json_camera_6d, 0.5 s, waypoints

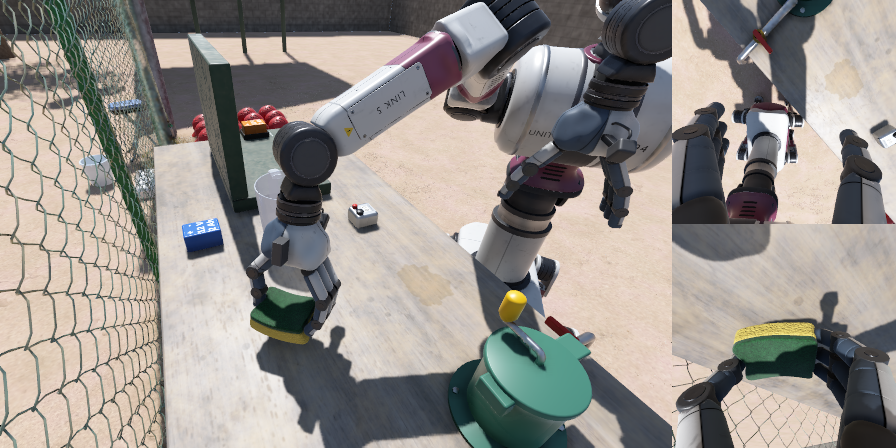R -69 126 493, -12 92 37, 94 23 -25, 76, tips 0 -52 145, 23 41 147, 0 42 147, -23 42 147. L 347 -38 512, -4 81 59, -94 -23 25, 126, tips 0 76 145, 23 -74 147, 0 -74 147, -23 -74 147. Camera 466, 4 -81 -59
{"right": {"position": [-0.069, 0.126, 0.493], "rotation": [0.312, -0.316, 0.896, 0.942, 0.225, -0.249], "gripper": 0.076, "thumb": [0.000, -0.052, 0.145], "index": [0.023, 0.041, 0.147], "middle": [0.000, 0.042, 0.147], "ring": [-0.023, 0.042, 0.147]}, "left": {"position": [0.347, -0.038, 0.512], "rotation": [-0.341, 0.543, -0.767, -0.939, -0.232, 0.253], "gripper": 0.126, "thumb": [0.000, 0.076, 0.145], "index": [0.023, -0.074, 0.147], "middle": [0.000, -0.074, 0.147], "ring": [-0.023, -0.074, 0.147]}}

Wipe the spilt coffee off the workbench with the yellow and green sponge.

{"right": {"position": [-0.140, 0.167, 0.460], "rotation": [0.568, -0.216, 0.794, 0.797, 0.382, -0.467], "gripper": 0.061, "thumb": [0.000, -0.047, 0.145], "index": [0.023, 0.039, 0.147], "middle": [0.000, 0.040, 0.147], "ring": [-0.023, 0.040, 0.147]}, "left": {"position": [0.347, -0.038, 0.512], "rotation": [-0.341, 0.544, -0.767, -0.939, -0.232, 0.254], "gripper": 0.126, "thumb": [0.000, 0.076, 0.145], "index": [0.023, -0.074, 0.147], "middle": [0.000, -0.074, 0.147], "ring": [-0.023, -0.074, 0.147]}}
